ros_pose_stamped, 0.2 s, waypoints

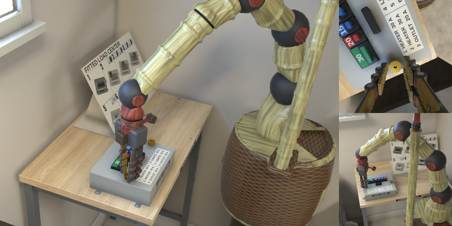R 390 453 103, 0 0 -100, -95 30 0, 33. Camera -97 1357 975, 32 -78 -53, -90 -43 10
pose: {position: {x: 0.3901, y: 0.4530, z: 0.1032}, orientation: {x: 0.591, y: -0.806, z: 0.001, w: 0.000}}
gripper: {position: 0.0328}

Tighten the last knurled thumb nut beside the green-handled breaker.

pose: {position: {x: 0.3902, y: 0.4530, z: 0.1037}, orientation: {x: 0.783, y: -0.622, z: 0.001, w: 0.001}}
